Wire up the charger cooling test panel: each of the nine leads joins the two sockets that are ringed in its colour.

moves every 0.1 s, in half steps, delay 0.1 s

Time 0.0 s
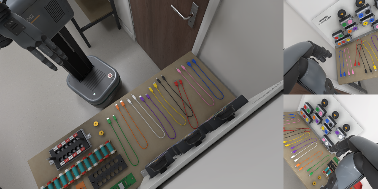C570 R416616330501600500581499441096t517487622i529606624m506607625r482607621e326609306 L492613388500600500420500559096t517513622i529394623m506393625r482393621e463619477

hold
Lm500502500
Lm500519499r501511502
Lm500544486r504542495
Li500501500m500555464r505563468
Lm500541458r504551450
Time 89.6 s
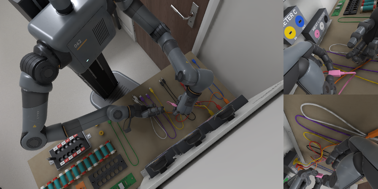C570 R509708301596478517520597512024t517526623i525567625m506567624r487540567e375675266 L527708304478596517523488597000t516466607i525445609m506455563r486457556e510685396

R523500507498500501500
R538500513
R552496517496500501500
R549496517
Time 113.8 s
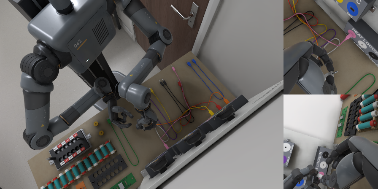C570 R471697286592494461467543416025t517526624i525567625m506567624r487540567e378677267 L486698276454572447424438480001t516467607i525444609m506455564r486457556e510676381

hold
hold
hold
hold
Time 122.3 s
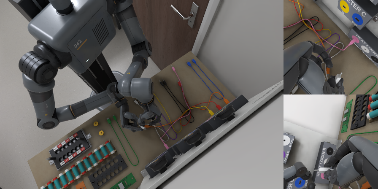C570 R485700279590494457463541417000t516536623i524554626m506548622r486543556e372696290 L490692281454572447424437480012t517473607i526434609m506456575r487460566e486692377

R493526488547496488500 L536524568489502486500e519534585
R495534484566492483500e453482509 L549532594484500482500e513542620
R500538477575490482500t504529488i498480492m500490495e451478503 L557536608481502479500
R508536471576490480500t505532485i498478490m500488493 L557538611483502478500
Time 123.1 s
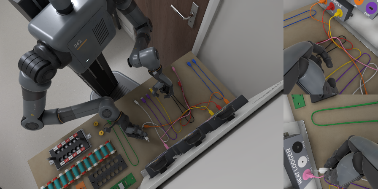C570 R489713269595506468487597479000t516536623i524554626m506547622r486543556e361688287 L510705319475572435410459489012t517473607i526434609m506456575r487460566e487702427

R532514457537496491500 L504534609542472472500e496490544
R524508466519498495500 L501536604544470475500e498492530
R515502480507498499500t506535483i498477490m500487493 L500540584538474480500e497492522
R507502492t505529488i498480492m500491495 L500546561527480486500e495496517
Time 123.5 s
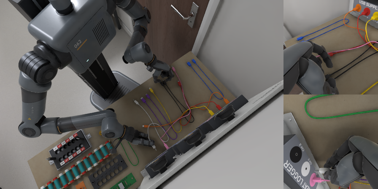C570 R497716260596506474496600508000t516536623i524554626m506547622r486543556e365684279 L513713343502589455409484463012t517473607i526434609m506456575r487460566e485700439

Rt504528489 L500540533517488492500e495498509
Rt505529488m500490495 L500528510
L500514500
hold
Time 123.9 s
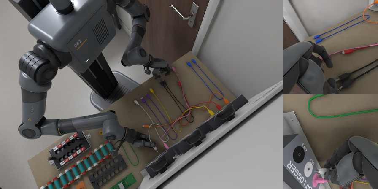C570 R498716259596507474495599509000t515536624i524553626m506547623r486543556e366683278 L513721352512594467412495453012t517473607i526434609m506456575r487460566e484699442

hold
hold
R500500497503500500500 L497504490498498504500
R503500495507500502500 L492512481497496510500
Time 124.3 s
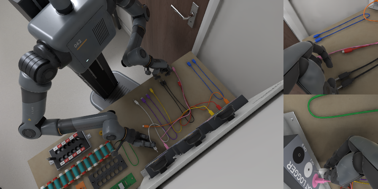C570 R498716259596507474495599509000t515535624i524553626m506546623r486543556e366683278 L513722352512594468412495453012t517473607i526434609m506456575r487460566e484699442

R507500489508500504500 L492520473496494514500
R509500485505500503500 L492524471495494517500
R509500485 L495522478496496511500
R508500488501500502500 L498520491498498504500
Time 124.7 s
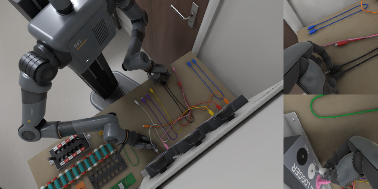C570 R499716256596510475493599514000t515535624i524553626m506546623r486543556e368682275 L511727346503594465415484450012t517473607i526434609m506456575r487460566e481702437

R507498489 L504514502
R507498489 L512506508
L518502514
R505498493t505533485i498478491m500488493 L524502514e511492517
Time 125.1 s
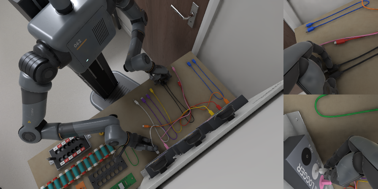C570 R500716255596511475492599514000t515536624i524553626m506546623r486543556e369681274 L512729346503594465415484449012t517473607i526434609m506456575r487460566e481702437

Rt506537482i498477489m500487491 L524500514e512492516
Rt507540479i498475488m500485490 L520496512
L504494502502500496500
L488494492503500490500
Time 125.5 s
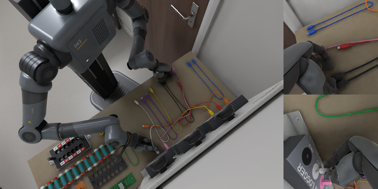C570 R500716255596511475492599514000t515536624i524553626m506546623r486543556e369681273 L517728349503594465415484449012t517473607i526434609m506456575r487460566e482700440

L474498483504500486500
L469504481506500485500
L478512485504500489500
L489520493
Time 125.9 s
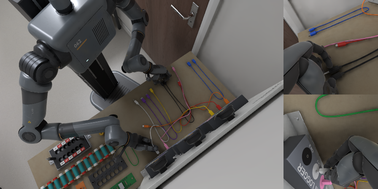C570 R500716255596511475492599514000t515536624i524553626m506546623r486543556e369681273 L512728346513594468414494449012t517473607i526434609m506456575r487460566e482702437

L498518497502500499500
L499518498
Li500499502
hold
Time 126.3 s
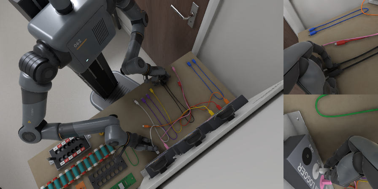C570 R500716255596511475492599514000t515536624i524553626m506546623r486543556e370681273 L511730346515594468414497449011t517473607i526435607m506456575r487460566e482702436

Li500499503
Li500498504
R505498493t509544475i498472486m500483489
R510496487t510549469i497469483m500480486 Li500498504
R515492478t510550468i497468483e512502496 Li500498504
R517492474i497468482e515500493 Li500498504
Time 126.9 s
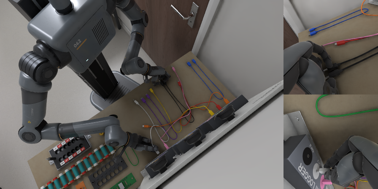C570 R501716254596511475492599514000t515537624i524553626m506545622r486543556e370680273 L511730346516594469414497449011t517473607i526435607m506456575r487460566e482702436

R521488468m500481486 Li500497505
R520490471
hold
R509496485 L499518498501500504500
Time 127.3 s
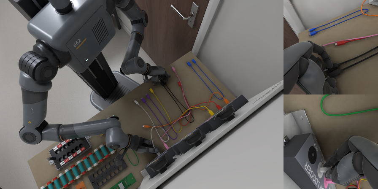C570 R502715252596512475491598515000t514539623i524555626m506542621r486543556e372680272 L511730346516593468414497449011t517473607i526435609m506456575r487460566e482702436

R502502499
R498506504 Li500496504
R498506507
R499506508 Li500495504
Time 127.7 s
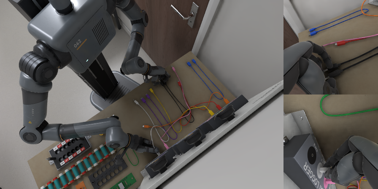C570 R502716253596511474492599514000t515539623i524555626m506542621r486543556e371681273 L511730346516593468414497449011t517473607i526435608m506456575r487460566e482702436

hold
R498504507
L499518498i500495505
Li500494505
L499516498499502508500
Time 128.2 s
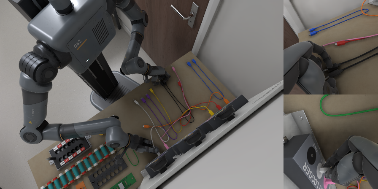C570 R502716253596511474493599514000t514539623i524555626m506542621r486543556e371681273 L511730346516593468414497448011t517473607i526435608m506456575r487460566e482702436

L499512498499502511500
L500510500498500514500e501498504
L500508500497500515500
L503506500497502515500
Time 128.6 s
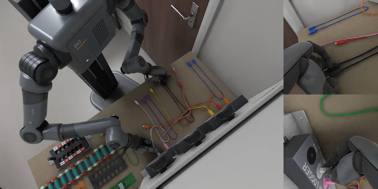C570 R501716253596511474493599514000t515539623i524555626m506542621r486543556e371681273 L511729346511594467415492449012t517473607i526434609m506456575r487460566e482702436

L504506502497502512500i500494504
L511508507497500510500
L518508514
L524510517
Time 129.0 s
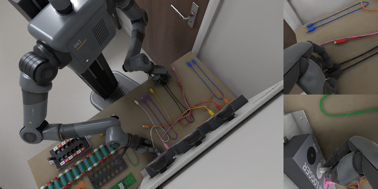C570 R501716253596511474493599514000t515538623i524555626m506542621r486543556e371681273 L512729346504593465415485450012t517473607i526434610m506456575r487460566e481702438

L522510518i501494503
L520506515i500498500
L517498512t500500501i500503497
L509492508i500504497
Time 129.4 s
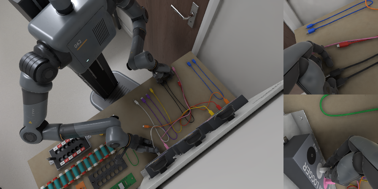C570 R502716253596511474493599514000t515538623i524555626m506542621r486543556e370681273 L516730349503594465415484450014t517473607i526429613m506456575r487460566e482700441

L498486501500500497500
L484488490502500493500i500502499
L472494481504500486500e507506477
L469498481505500483500e507506474
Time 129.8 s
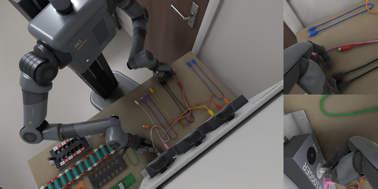C570 R502716253596511474493599514000t515538623i524555626m506542621r486543556e370681273 L516728349505594465415486449012t517473608i526433610m506456575r487460566e482701440

L474502483504500486500e503506478
L484500490502500493500
L493500498
hold
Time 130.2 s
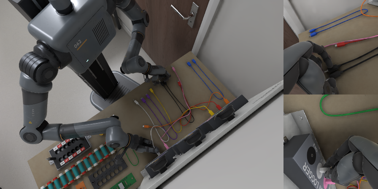C570 R502716253596511474493599514000t515538623i524555626m506542621r486543556e370681273 L511728346514594468414496449012t517473608i526433609m506456575r487460566e483702436

L500500500500500500500
hold
L497500502
L489502509
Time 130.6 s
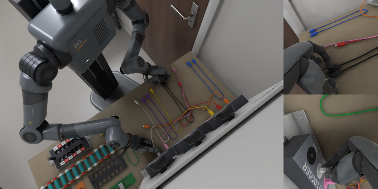C570 R502716253596511474493599514000t514539623i524555626m506542621r486543556e370681273 L511728345514594469414496449012t517473608i526433609m506456575r487460566e483702435

L481504515
L477510516
L480514513
L489516509
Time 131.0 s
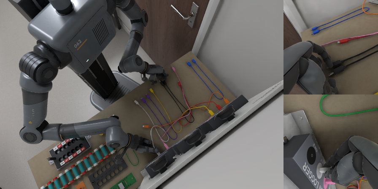C570 R502716253596511474493599514000t515538623i524555626m506542621r486543556e370681273 L507729348514594468414496449012t517473608i526433609m506456575r487460566e481702438

L499516506
L508510504
L517504505
L522502503
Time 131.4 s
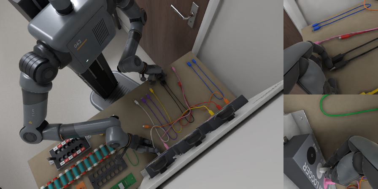C570 R502716253596511474493599514000t515538623i524555626m506542621r486543556e371681273 L507731349514594468414496449012t517473608i526434609m506456575r487460566e480701440

L524502499
L520504489e515500490
L512504483
L502504483
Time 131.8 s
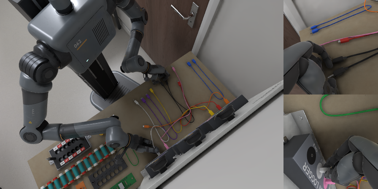C570 R502716253596511474493599514000t515538623i524555626m506542621r486543556e371681273 L511731348514594468414496449012t517473607i526434609m506456575r487460566e482701439

L497504487
L497504492t500501500
hold
Lt499503501
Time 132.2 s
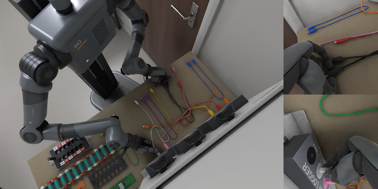C570 R502716253596511474493599514000t515538623i524555626m506542621r486543556e371681273 L511732346514594468414496449010t518472607i526434609m506456575r487460566e482702436

hold
Rt510547469i497469484m500484488 Lt500500501i500503500
Rt507537480i498476489m500493494r500499503 Lt500497501i500505500
Rt503511495i500496497m500511501r500499505
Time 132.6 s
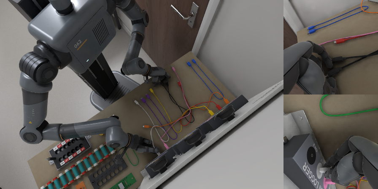C570 R502716253596511474493599514000t515538623i524555626m506542621r486543556e371681273 L511732346514594468414496449011t517473607i526434609m506456575r487460566e482702436

R497502505500500500500t502490501i501511500m500518503r500498508 Lt500497501i500505500
Rt503486501i501512498m500524504 Li500505500
R492504503t502485501i501512498m500525505r500499505 Lt500498500i500505500
R488498502t501492500i501505499m500512502r500499503 Lt499498500i499505500
